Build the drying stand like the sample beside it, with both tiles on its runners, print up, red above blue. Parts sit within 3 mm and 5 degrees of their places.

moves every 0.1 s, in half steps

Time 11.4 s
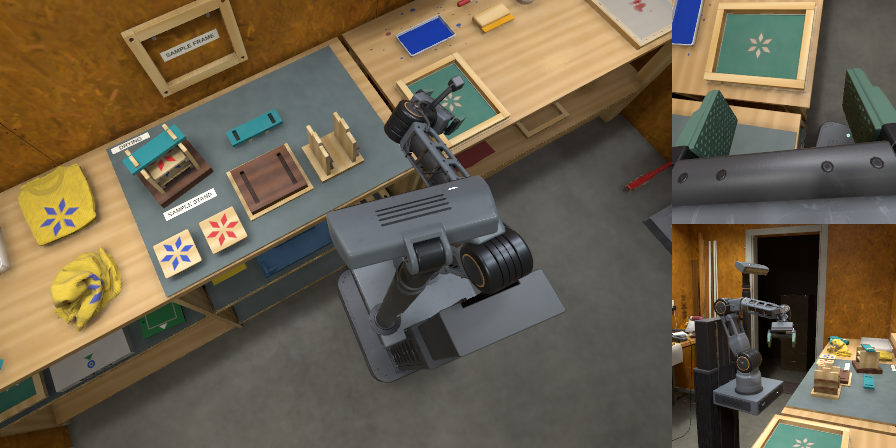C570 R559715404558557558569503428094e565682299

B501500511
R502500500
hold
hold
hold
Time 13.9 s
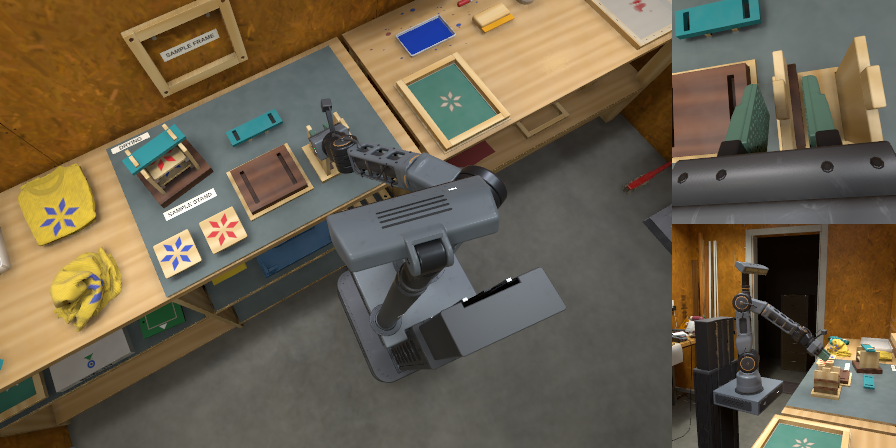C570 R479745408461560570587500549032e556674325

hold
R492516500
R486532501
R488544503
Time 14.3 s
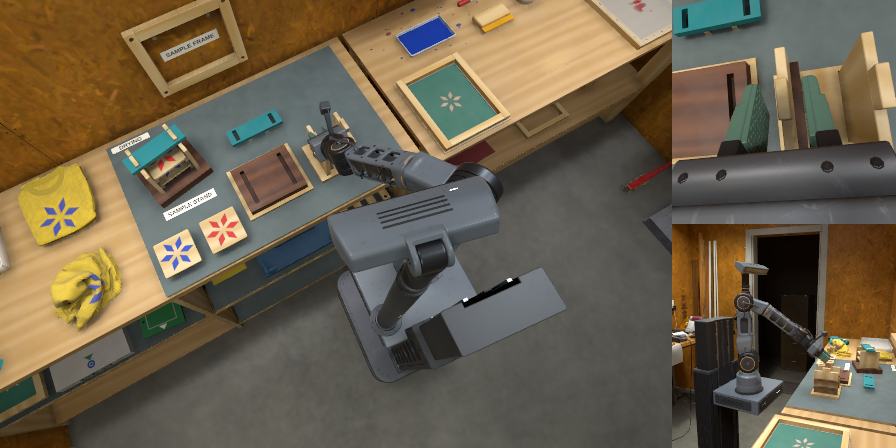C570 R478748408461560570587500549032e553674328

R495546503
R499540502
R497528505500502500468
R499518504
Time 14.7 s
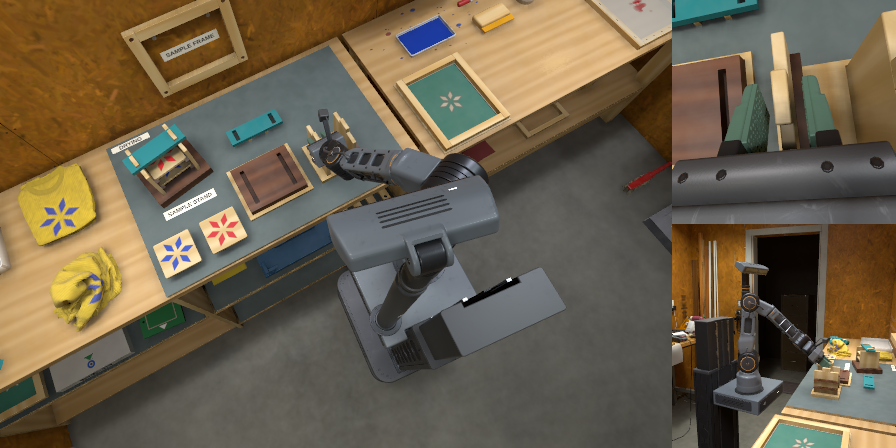C570 R477757408461560570588500548032e548674332

R500512502
hold
R500502500
hold
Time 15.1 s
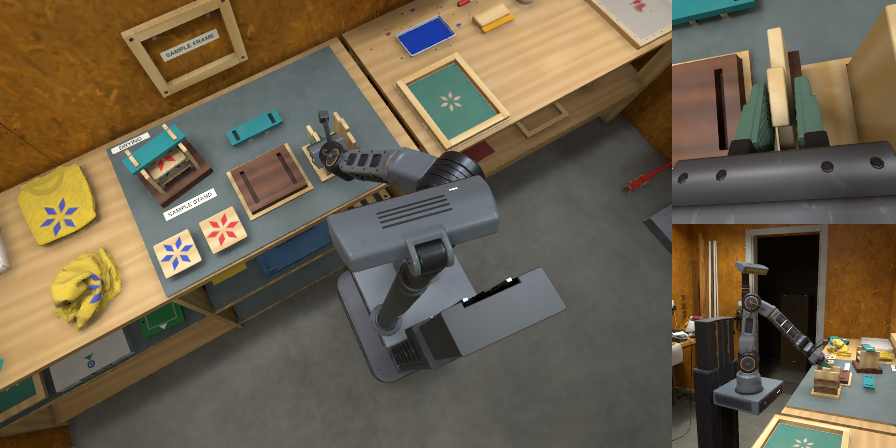C570 R477758409461560570588500548016e547674333

hold
hold
hold
R500480500
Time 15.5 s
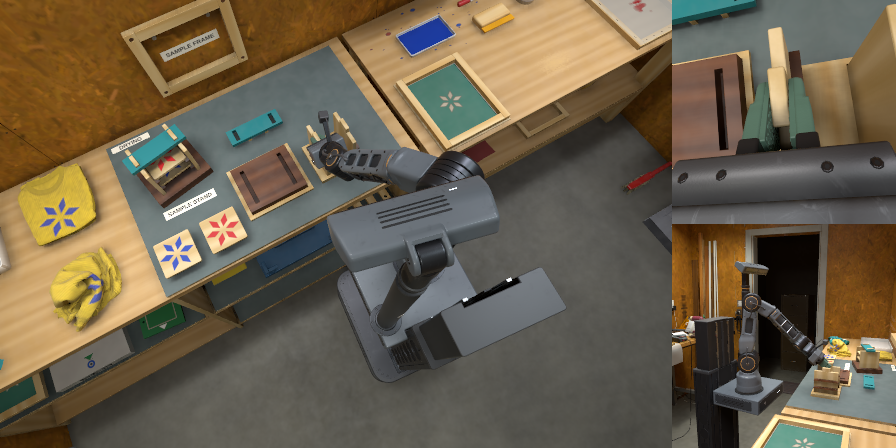C570 R477758409462560570588500548012e547674333

R500458500
R493442497
R482438494502500501500
R455448482
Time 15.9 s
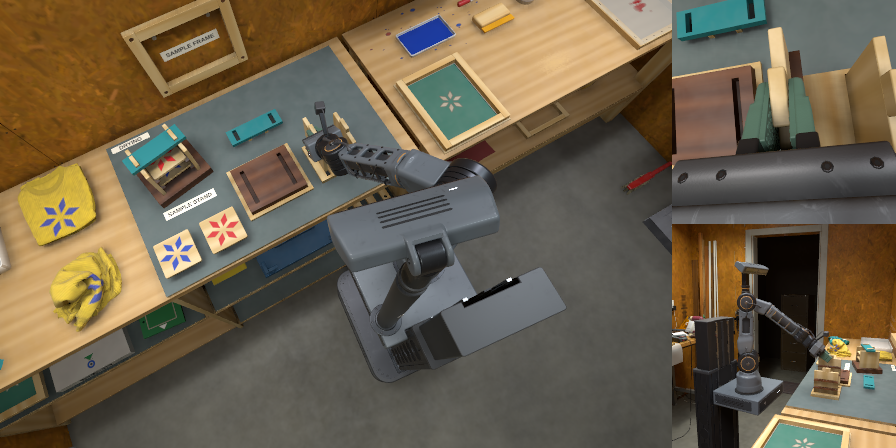C570 R474747408462560571588500548012e552674329

R427466470
R409484462
R404496459
R404500459
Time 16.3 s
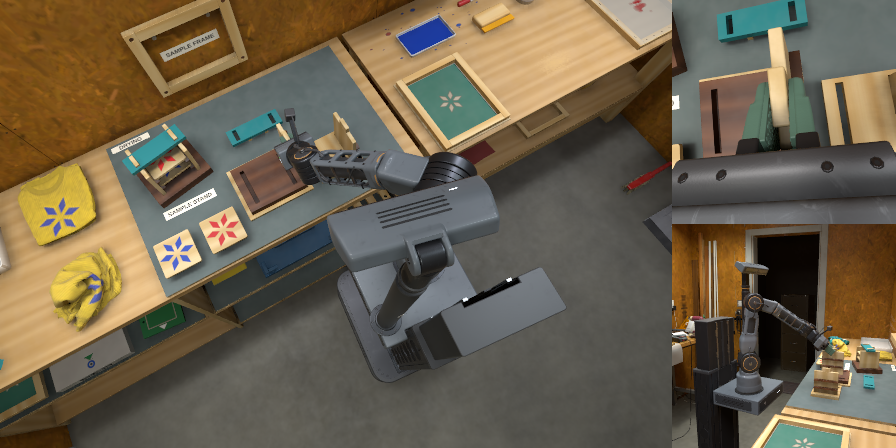C570 R458743400462560571588500548012e544675333

R404500459
R404500459
R406502458
R411506461
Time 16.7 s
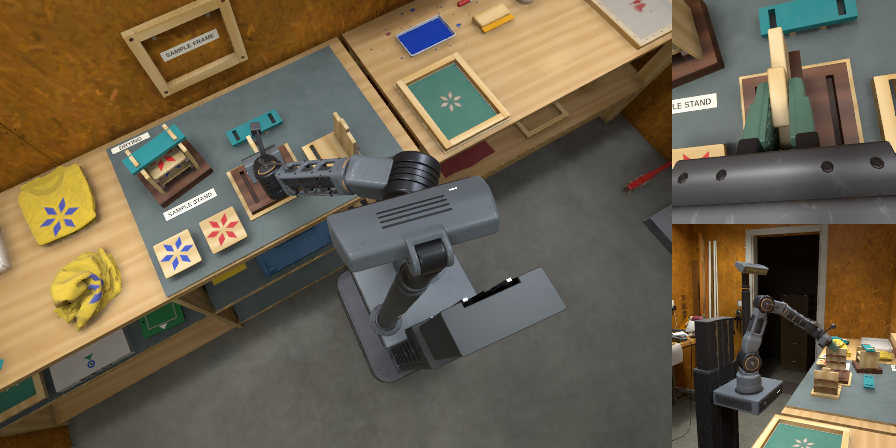C570 R435744390462560570588500548012e530677336

R420510465
R445516476
R470520486499498502500
R489516496
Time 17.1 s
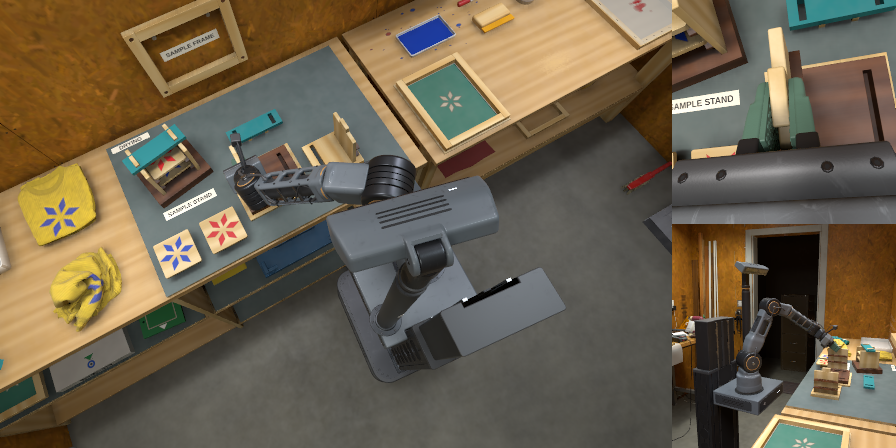C570 R425747386461560570588501548012e519681336

R496512499
hold
hold
hold
R500500498
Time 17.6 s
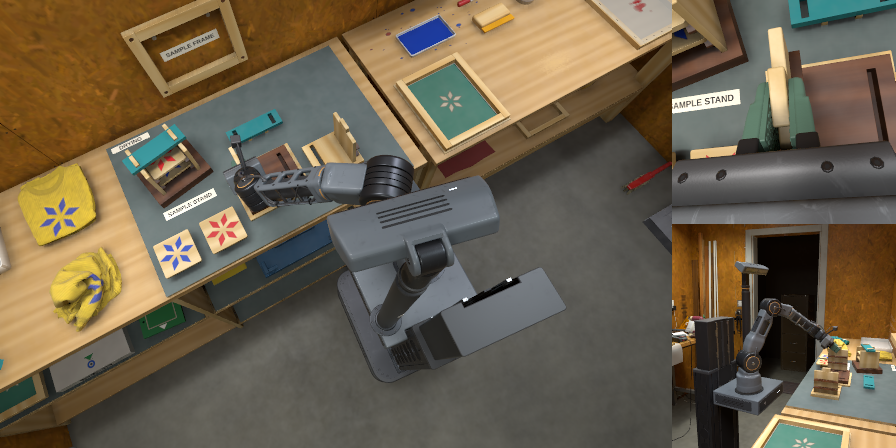C570 R424749385461560570588501548012e518682336

R499502494
R498502490
R498504492
R500508498
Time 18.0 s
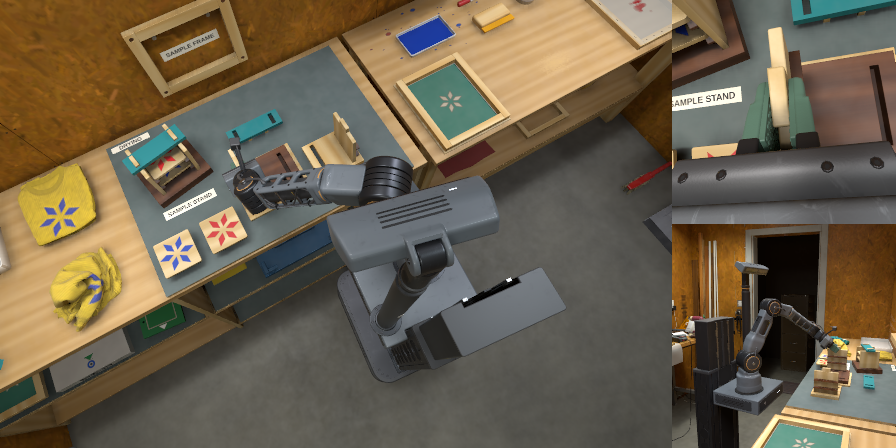C570 R424749384461560570587501548012e518682336

R500510502
R500510502
R500510500
R500510500
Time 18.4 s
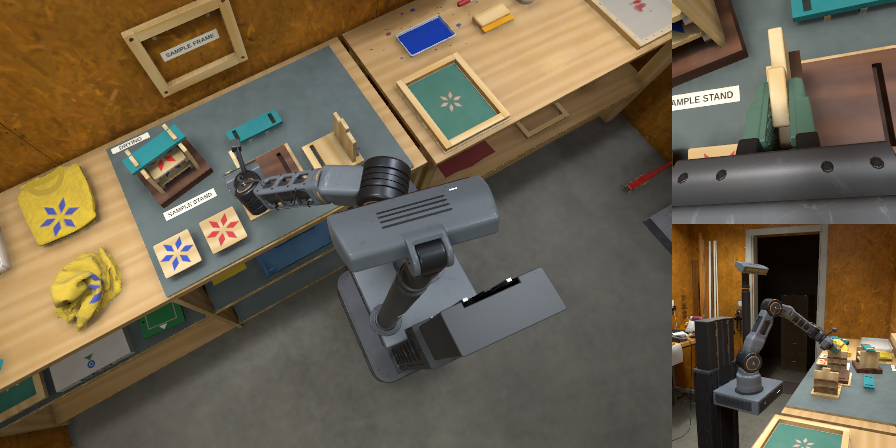C570 R424752384461560570588501548012e517682336

R500512500
R500512500
R500512500
R500512500
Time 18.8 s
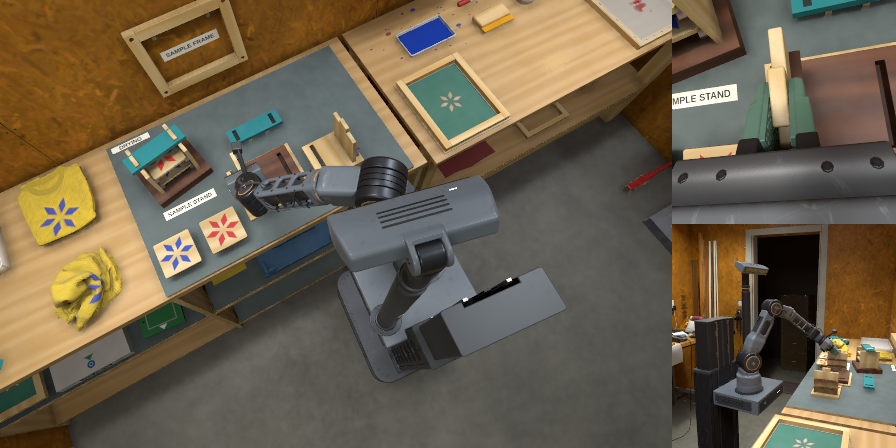C570 R424754384461560570588501548012e516683336

R500508500
hold
hold
R502502500500500500514
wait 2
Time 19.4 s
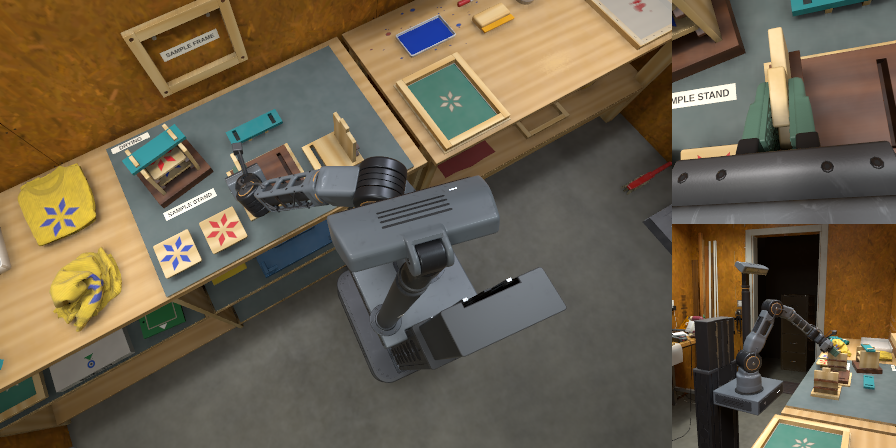C570 R424755384461560570587501548015e515683336

R500502500
hold
hold
R500494500500500500506
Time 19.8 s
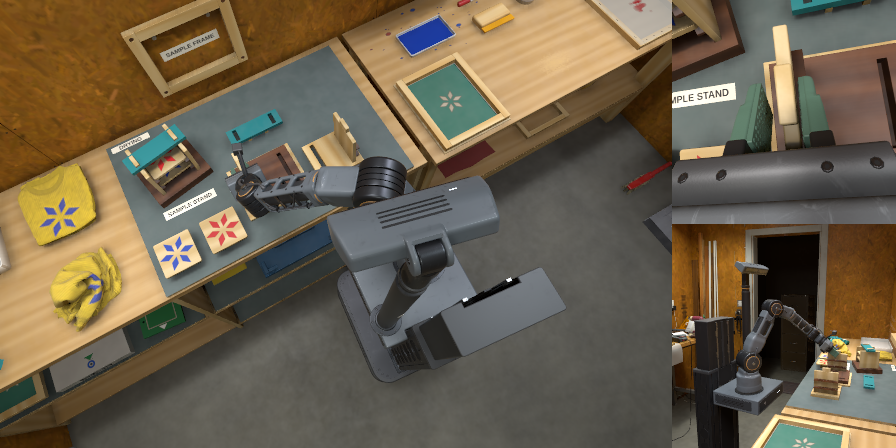C570 R424756384461560570587501548030e515683337

R500474500
R504450501500502500526
R516426509500508500500
R535418519498518500500
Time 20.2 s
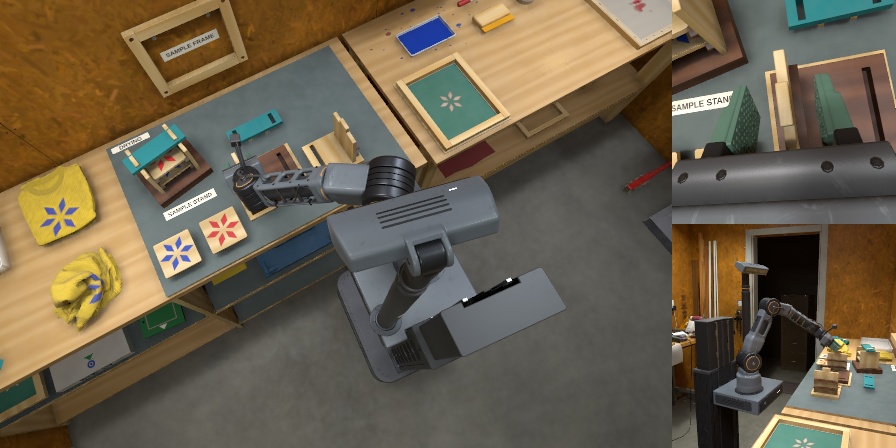C570 R426744385463560571589501545054e519681336

R566440536495534503500
R593470548493548504500
R605490554495556503500
R609496555495560503500
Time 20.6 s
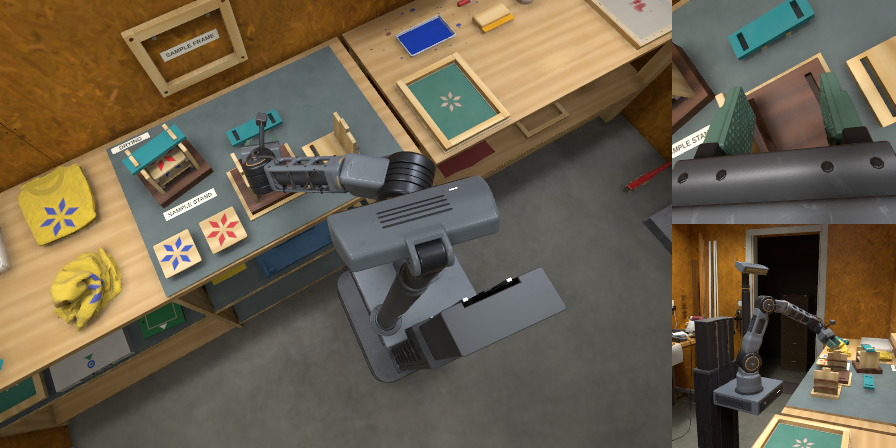C570 R445737395488563577599505511058e527678336

R609498555497562503500
R611500554497564503500
R611502552499566502500
R610504550500568500500
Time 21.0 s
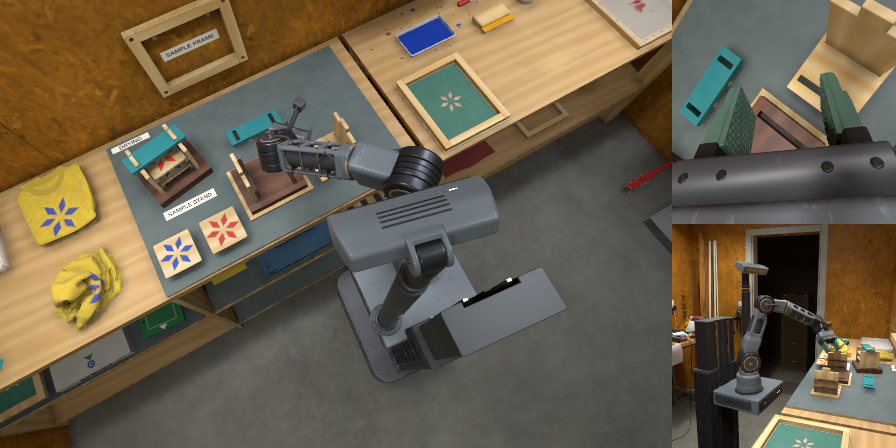C570 R469737406522565573593507465058e531677338

R610506550500570498500
R608510549499570496500
R605516545501568494500
R593522538502562491500
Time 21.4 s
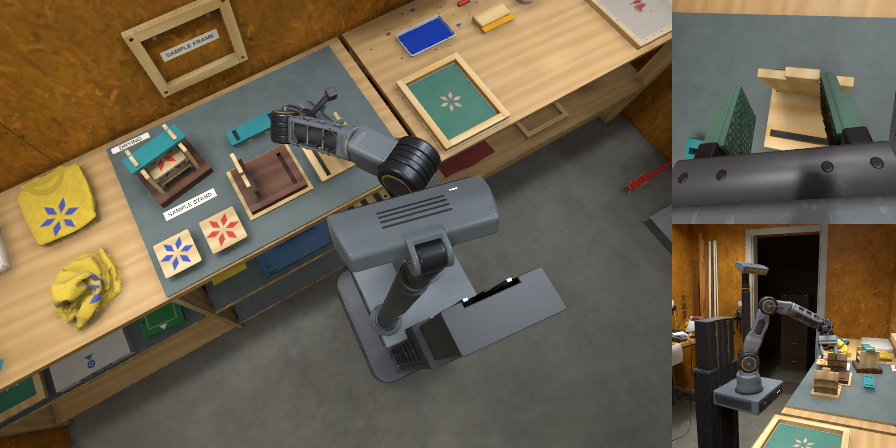C570 R491740416556564553566505425058e529679344

R566524526500546492500
R539524516498530492500
R520520508498518492500
R509514504499510494500
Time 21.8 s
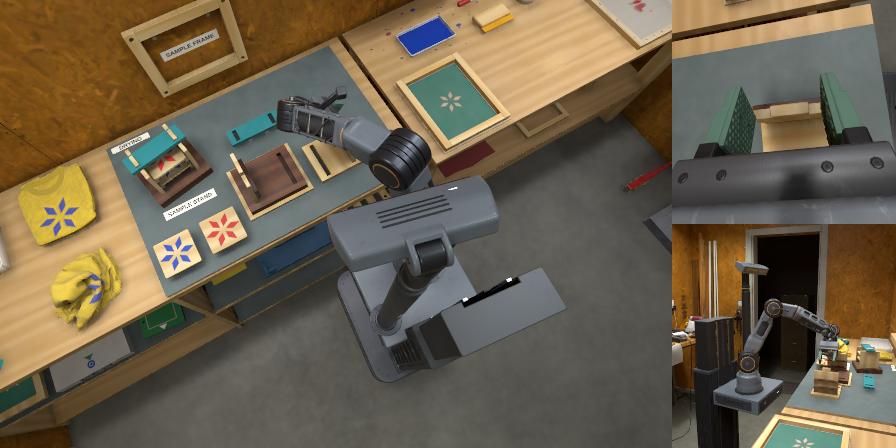C570 R498744419569561539549501413058e525682351

hold
R502502500
hold
hold
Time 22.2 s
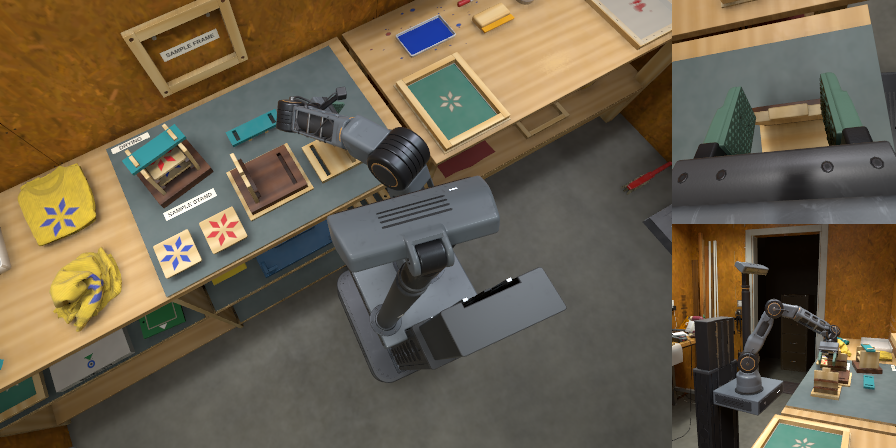C570 R499745419570561539548500412058e525682351

hold
hold
hold
R500514502
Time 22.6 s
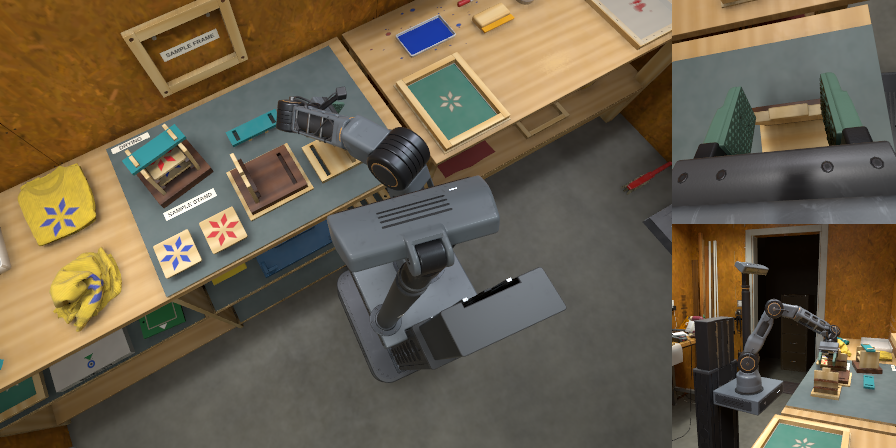C570 R499745419570561539548500412058e525682351

R502528501
R503530503
R504522501502500500468
R504516501
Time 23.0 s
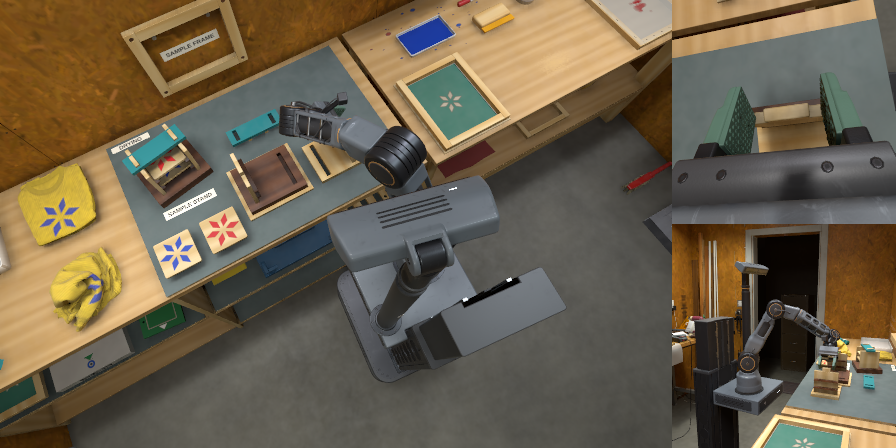C570 R499751420570560539548501412058e523683353

R500510500
R500504500
R500502500
hold
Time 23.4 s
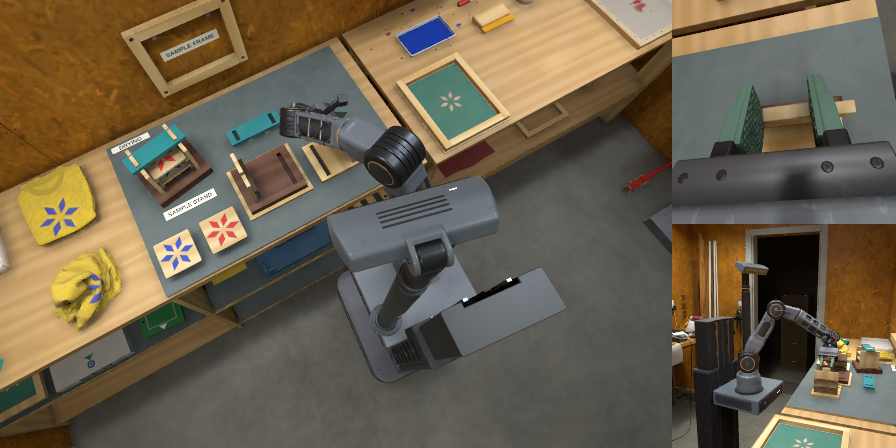C570 R499751420570560539548501412040e523683353

hold
hold
hold
R500478500
R500454500500498500500
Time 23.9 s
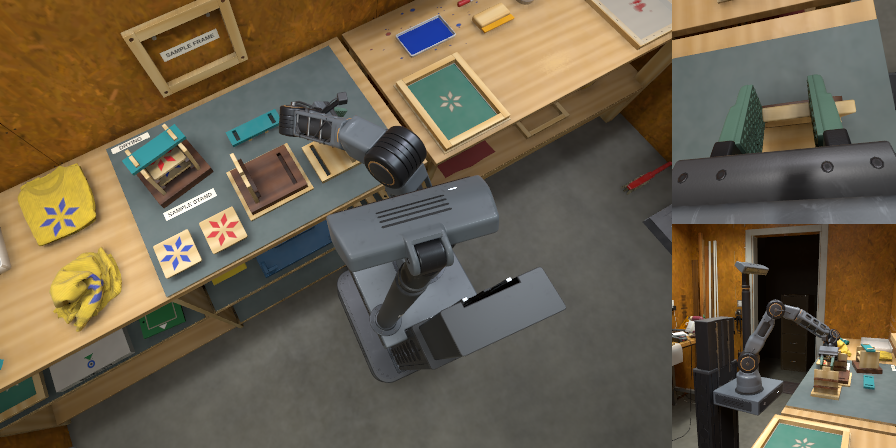C570 R499750420570560539548501412039e523683353

R494430499502486501500
R485422499504472501500
R475440500509450502500
R467468498511432502500
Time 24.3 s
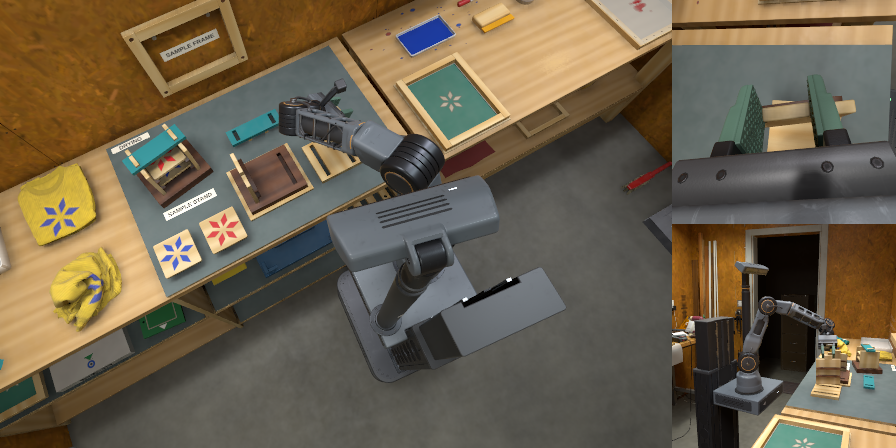C570 R496736420555559559570505429039e531679345

R460486495513426501500
R455492494511424502500
R455496492509424502500
R454498488509424502500
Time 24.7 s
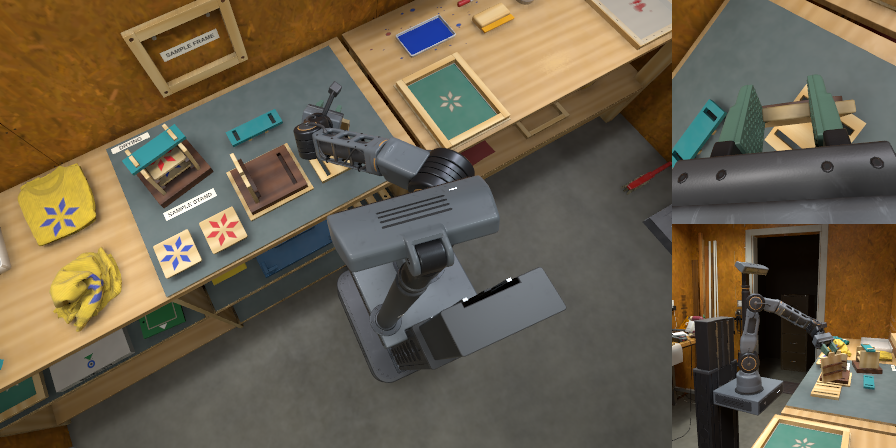C570 R487734419520554582595510471039e543675335

R451498485509424502500
R449498483508424500500
R449498483506422499500
R448500479503424495500
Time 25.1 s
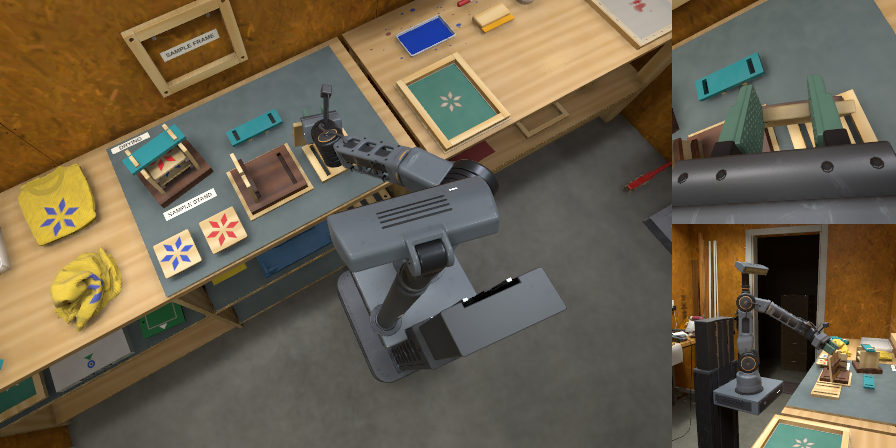C570 R475734415466549580594509534039e552674328

R447500477502424491500
R449502477504424489500
R454502478504426491500
R456502477507430494500
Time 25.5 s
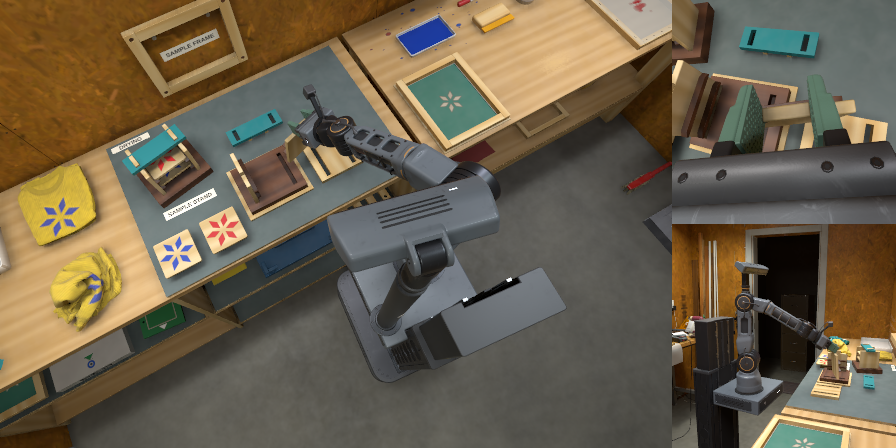C570 R466734410435551557567502574039e553674328

R456502477507428494500
R456504477507426494500
R458510477503424493500
R462512476501424494500
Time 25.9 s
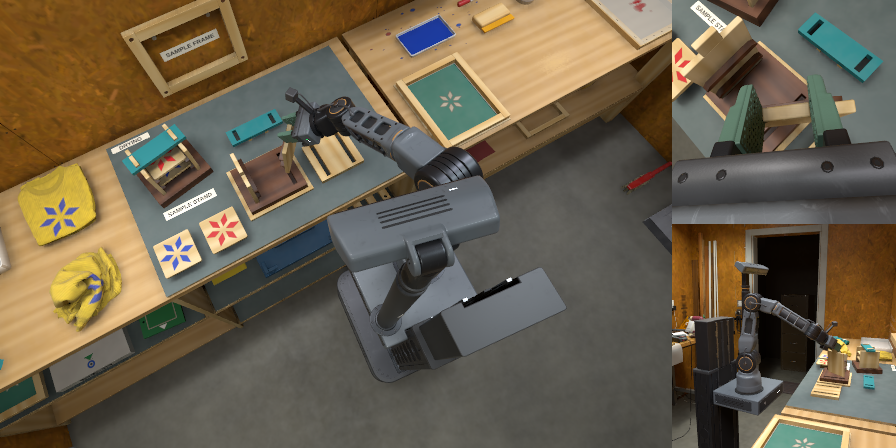C570 R455736403416553512512496599039e546675336

R468516477500424492500
R473520480498426490500
R482520486498440490500
R492518492499454494500
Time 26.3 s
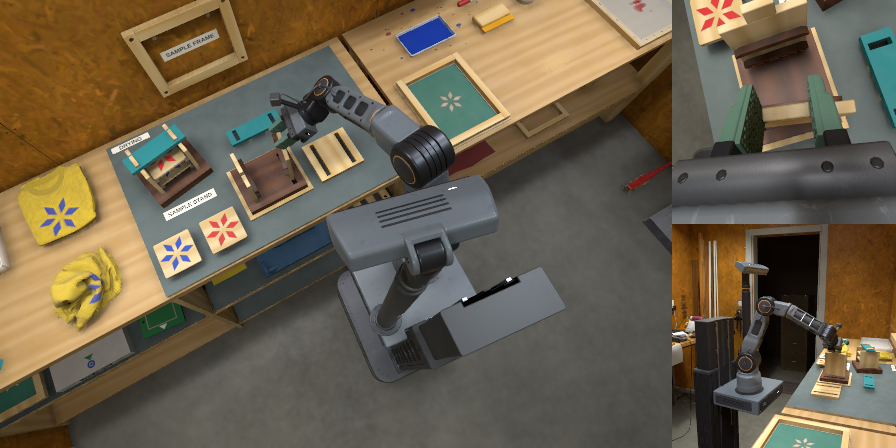C570 R450740399424559472463498593039e536678350

R499512494497470497500
R500510498497482497500
R500506500500490498500
R500500500
